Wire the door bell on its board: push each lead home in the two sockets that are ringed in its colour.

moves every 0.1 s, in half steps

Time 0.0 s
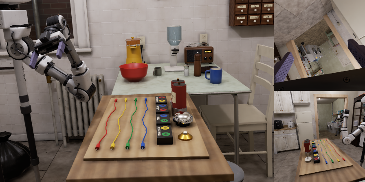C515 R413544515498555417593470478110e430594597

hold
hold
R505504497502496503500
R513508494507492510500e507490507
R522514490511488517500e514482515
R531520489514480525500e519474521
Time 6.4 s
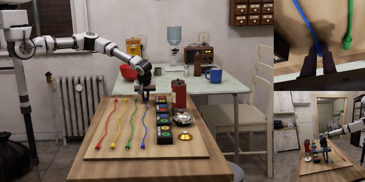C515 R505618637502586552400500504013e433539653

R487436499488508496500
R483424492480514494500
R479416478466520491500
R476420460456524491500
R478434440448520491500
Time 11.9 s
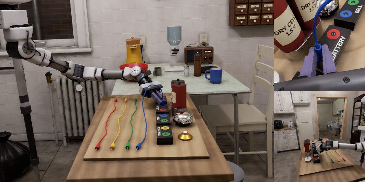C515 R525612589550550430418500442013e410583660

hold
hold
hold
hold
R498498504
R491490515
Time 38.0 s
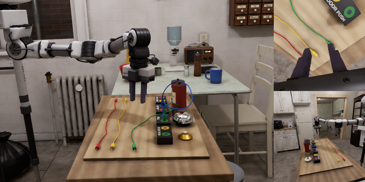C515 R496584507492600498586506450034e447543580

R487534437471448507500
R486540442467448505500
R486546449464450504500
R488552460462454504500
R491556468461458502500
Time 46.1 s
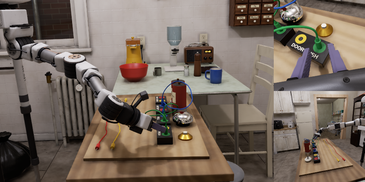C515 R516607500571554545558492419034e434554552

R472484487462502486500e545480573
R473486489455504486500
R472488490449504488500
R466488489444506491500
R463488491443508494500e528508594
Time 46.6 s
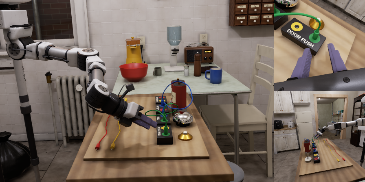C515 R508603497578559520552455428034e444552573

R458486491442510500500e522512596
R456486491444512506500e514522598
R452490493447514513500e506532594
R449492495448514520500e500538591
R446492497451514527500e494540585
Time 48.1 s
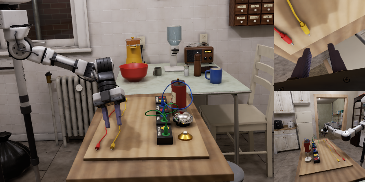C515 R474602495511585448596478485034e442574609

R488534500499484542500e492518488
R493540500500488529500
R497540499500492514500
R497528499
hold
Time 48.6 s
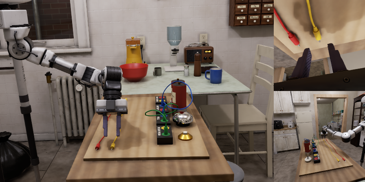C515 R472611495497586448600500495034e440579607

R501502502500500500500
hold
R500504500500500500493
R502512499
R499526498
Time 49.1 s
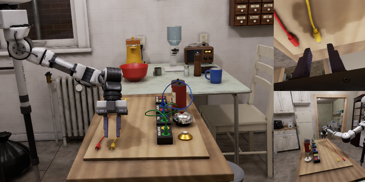C515 R472612495498585448600500495027e439580607

R499538498
R499540498
R502532499e494510502
R500524500e498504501
R501512502
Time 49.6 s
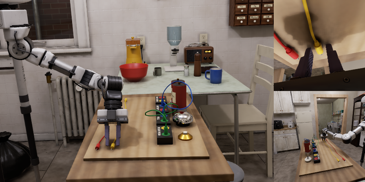C515 R472620494498586448600500495027e438583607

hold
hold
R500500500500500500473
hold
hold
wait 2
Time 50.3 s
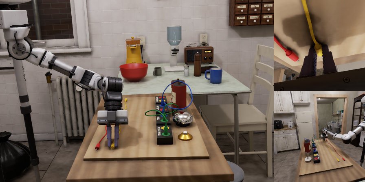C515 R472621494498585448600500495013e437583607

hold
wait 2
R497480499
R497460499503502498500
R501440502513508487500
R506432506522514476500e536430481
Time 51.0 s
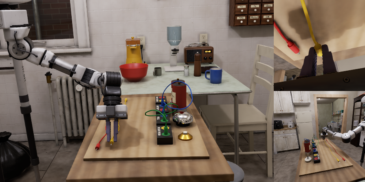C515 R472614495499587451600497493013e440579606

R515430512530518466500e538414478
R524438515535520463500e533412474
R536448522536524460500e526418478
R544458526536526457500e521426484
R550470532535526455500e515436490
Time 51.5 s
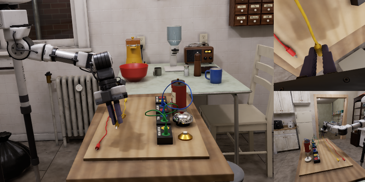C515 R479599499523594476590470469013e447558601

R551478531535526455500e510444493
R552484533535526458500e508448497
R552488533536528460500
R554490534536528460500
R555490533537528459500
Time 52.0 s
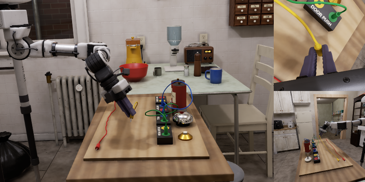C515 R492595507554584495564455438013e449546600

R555490533540530462500e502460503
R554490531542530465500e502458499
R557492532543528467500e501462502
R557498532545528470500e499466496
R559506528547528477500e500474488
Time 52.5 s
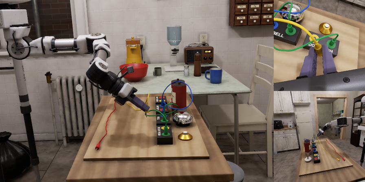C515 R507593516577563505531469410013e450536600

R559516524547526481500e500484481
R559530514543522486500e499496477
R553546508538516492500e499510465
R543548503522508497500
R532542501509504499500
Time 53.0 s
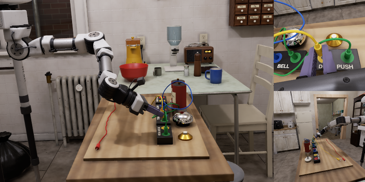C515 R521601519585552511514500401013e449537594

R516524499
R504510499
hold
hold
hold
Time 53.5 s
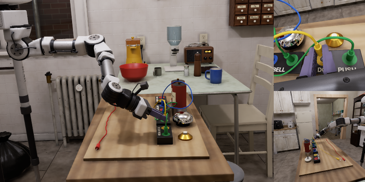C515 R523604519585552511513500401013e449539593

hold
R499506498
R499512498
R500516500
R500518500
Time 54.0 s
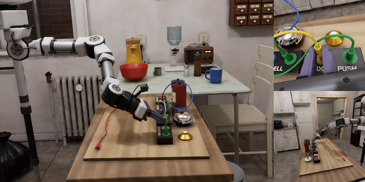C515 R523607519585552511513500401013e449540592

R500520500
R500522500
R502532499
R502534499e498510489
R502528499e499512491
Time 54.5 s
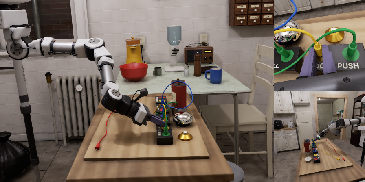C515 R522610519586550511513500401013e449543591

R502534499e498512494
Re499514498
R502526499
hold
hold
R502512499
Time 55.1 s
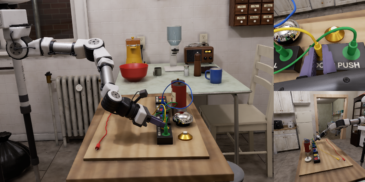C515 R523612519586550512513500401013e449544590

R502500499499500506521
R502496499
hold
R502496499499502503500
hold
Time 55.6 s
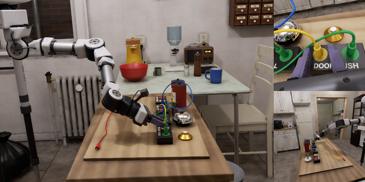C515 R523611519585552511513500401034e449543591

hold
R497498499
R482488498
R463476495
R446462495501502502500
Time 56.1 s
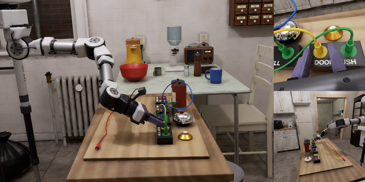C515 R519609519585552511513500401034e449541593

R435448492504504507500
R432424492510510515500e498430518
R435402495515516526500e496410527
R445392515519522533500e490402547
R456400543521526536500
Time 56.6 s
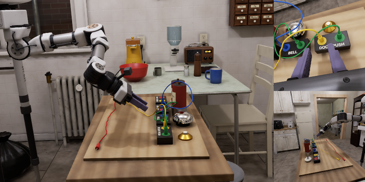C515 R503589518576564507501510401034e449524600

R464436583522528538500
R470470615524528540500e474452617
R474494632523528542500e467466622
R476502635522528541500e461474616
R476506635522528541500e459484606
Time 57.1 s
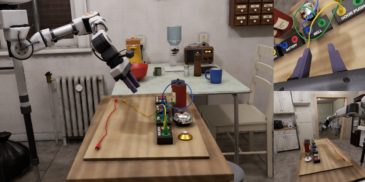C515 R495580545553585506471524408034e442512628

R477506637524528540500e458488592
R476506638525528541500e457492583
R476506638523528542500e457496573
R476506638523528542500e460494562
R476508638524528540500
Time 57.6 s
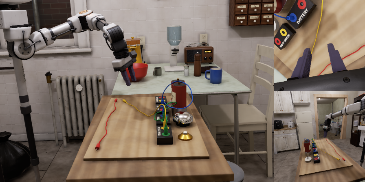C515 R489581580523596514440525424034e431510649

R474514636524528540500
R472524636525528541500e474506536
R470534632525528541500e478506529
R470540630524528540500e483512525
R468552623521526539500e488518522
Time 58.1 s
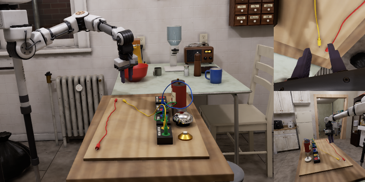C515 R482588614495595532417513447034e424512659

R472564614521526536500e495524515
R478578586516520528500e504536509
R486584555511512517500e511540502
R493574526505506508500
R499556510
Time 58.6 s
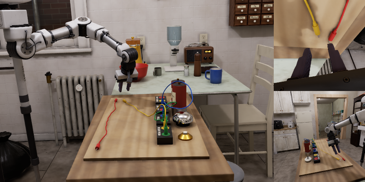C515 R477607634481587545408500460034e424520661

R501530502
hold
hold
hold
R499514498500500500493
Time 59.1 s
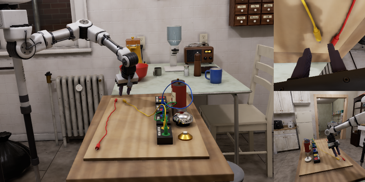C515 R477611634481587545408500461034e425523661

R499528498
R500540500
R502540499
R502534499
R501524497
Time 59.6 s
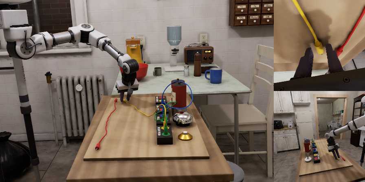C515 R477620634480587545408500461027e427529660

R500512500
hold
hold
R500500500500500500473
hold
hold
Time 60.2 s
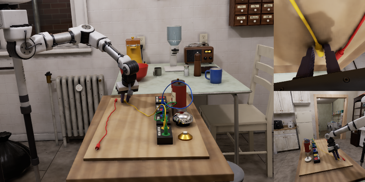C515 R477621634481587545408500461014e427530660

hold
hold
hold
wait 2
R498480501499500498500e495484503
R500458500498498497500e488468508
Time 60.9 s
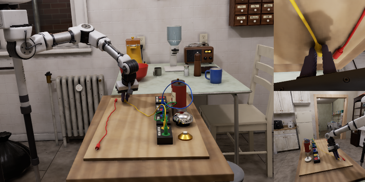C515 R477618634481587545408500461012e426529660

R504436499490492485500e471454521
R508428495484486475500
R519428490477480465500
R531434482474478457500
R546448475472476454500
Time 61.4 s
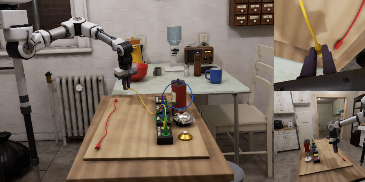C515 R482601631502596528417517446012e415519669

R554460469473476451500e460500531
R558474464473476451500e469508525
R560482463472476449500
R560486463470476450500
R560488463470478450500
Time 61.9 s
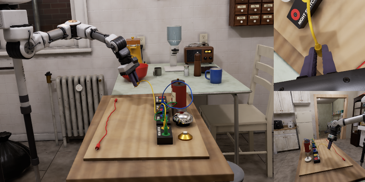C515 R497595622539592508443531424012e408523676

R558488464470478450500
R559488462468480451500
R560490463465480454500e490576511
R561494465462482456500
R562504467457484459500
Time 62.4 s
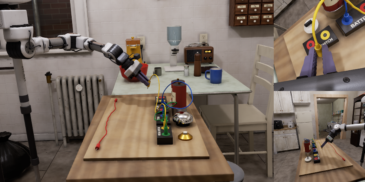C515 R512593613572569493469523408012e405540679

R561514472454486463500
R562532481459490470500e488622482
R557546489466494477500
R543550493478496488500
R529544497
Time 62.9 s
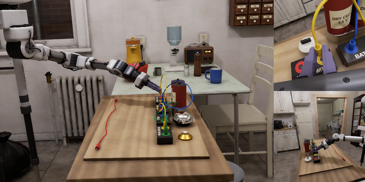C515 R525601609585550481478500402012e402568674

R516528499499500498500
hold
hold
hold
R501506502
R501512502
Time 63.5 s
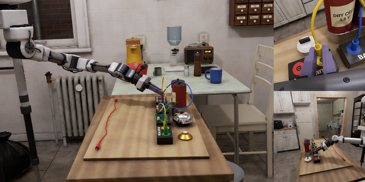C515 R527604609585549481478500402012e403571673

R501516502
R501516502
R500520500
R500524500
R500530500
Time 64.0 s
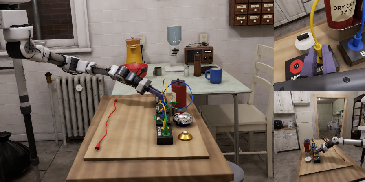C515 R527608609585549481478500402012e402574672

R500532500e499510496
R500532500
R500534500
R502534499
hold
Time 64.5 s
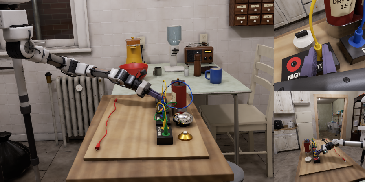C515 R527611609586547481478500402012e401577671

hold
R502510499
R502500499500500507522
R502496499
hold
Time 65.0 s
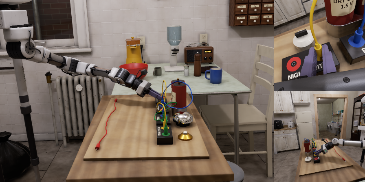C515 R527611609585549481478500402012e402575671

hold
hold
hold
R497498502
R482490505
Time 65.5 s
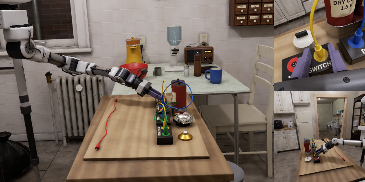C515 R526610609585549481478500402034e402574671

R464480507
R447466511498498501500
R439452513492496503500e453478533
R436430516481494510500
R437412513469490515500
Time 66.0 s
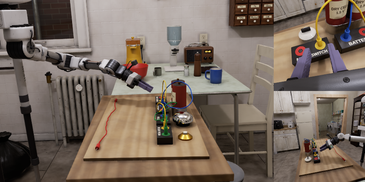C515 R512598613583551479482490402034e392570679

R442398500460486524500
R450400475455484530500e496448519
R453424435453484533500e524462504
R451456400455484537500
R452486379457484540500
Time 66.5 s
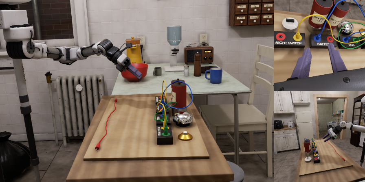C515 R499579599571563468504452413034e393561681

R453498373460484541500e572514460
R453504370464484543500e580514450
R453504373467484545500e580508447
R453506370469484547500e584508435
R454504372471482547500e583506429
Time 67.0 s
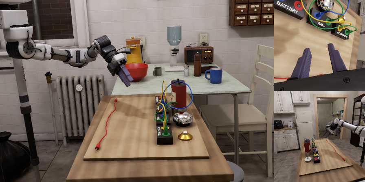C515 R487580566549575456538436434034e414564668

R453506373476480547500e582506420
R453506373479480548500e577504414
R453508373481478551500e573504407
R454510375483476551500e565506402
R451518377487472549500e556510399
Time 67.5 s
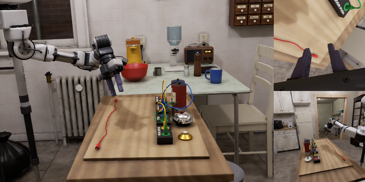C515 R475583533523583450575452455034e433565646

R450526380490470550500e544516399
R449536383491468549500e534524402
R450544387494466549500e525526403
R453554392496464545500e515530406
R456562400499464542500e506534415
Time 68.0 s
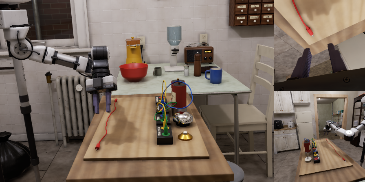C515 R462594504502586449598488483034e441570620

R467576424499472532500e496540438
R478580452499482520500e486544464
R491570479e484536487
R496552493
R500528500
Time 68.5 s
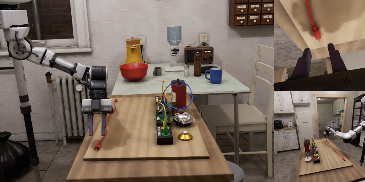C515 R458610495497586449600500494034e439579611

R500510500500500500500
hold
hold
R500514500500500500493
R499528498500498500500
R499538498
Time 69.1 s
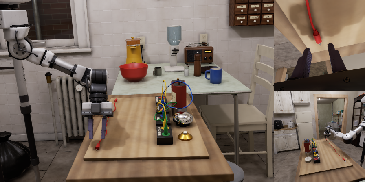C515 R458614495497586449600500495028e438582611

R502538499
R500534500e492512503
R500524500e497506502
R501512502
hold
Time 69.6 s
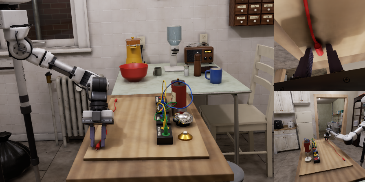C515 R458621495497586449600500495027e436585611

hold
R499500498500500500473
hold
hold
hold
hold
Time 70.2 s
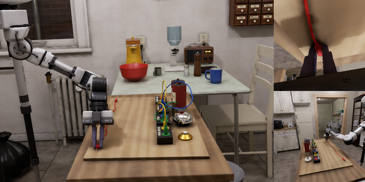C515 R458621495498586449600500495013e436585611

hold
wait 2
R498482501
R494460502502500499500
R492434505506502494500e522462497
R493420512512504490500e530444495
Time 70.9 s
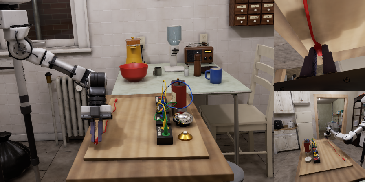C515 R457614495499587450600499495013e438581611

R505412537524506482500e538420499
R518414564535510473500e538406506
R536434591540512466500e530406524
R547460605542514465500e519418536
R553478611544516464500e511426543
